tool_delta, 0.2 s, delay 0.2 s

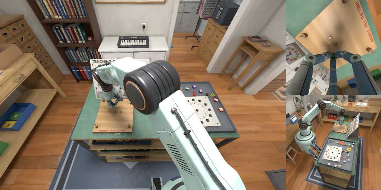R -190 588 418, 0 100 1, -91 1 -42, 13, tips 0 -14 146, 13 6 146, -15 7 147. Base. Head 0 50. Camera 702, 0 77 64, 100 0 0

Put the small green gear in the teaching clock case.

R510507507501497500487t500506497i494496496m507496497 B500500500 E500500
